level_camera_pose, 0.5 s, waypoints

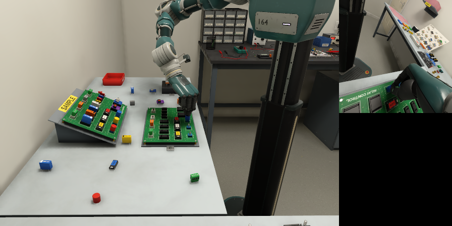R 71 401 836, 1 100 -1, 72 -1 -70, 0, tips 15 40 125, 17 50 125, 7 43 71, -10 41 64, -21 40 57. Base. Camera 456, 0 44 90, 100 -1 0
R518600459501600499572499430000t500500500i500500500m500500500r500500500l500500500 B500500500

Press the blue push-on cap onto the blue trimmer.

R518604459500600499572499430000t501509497i501492497m500500498r500500498l500500499
